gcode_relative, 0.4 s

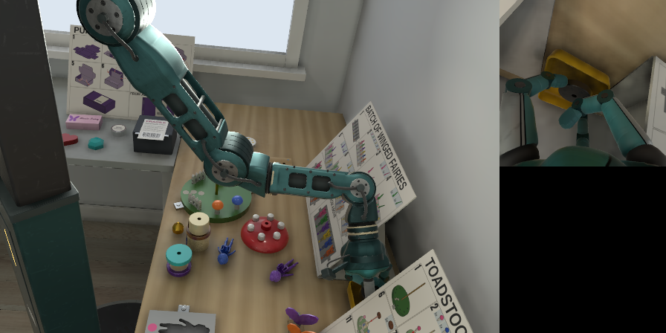R 398 -444 42, 18 -17 -97, 64 77 -1, 50, tips 0 -35 144, -19 -11 100, -38 22 156. Base. Camera -238 -715 785, 56 60 -58, 77 -63 10

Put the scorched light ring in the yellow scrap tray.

G91 G1 X-0.1 Y-1.2 Z-22.5 A0.0 B0.0 C0.0 S35.3
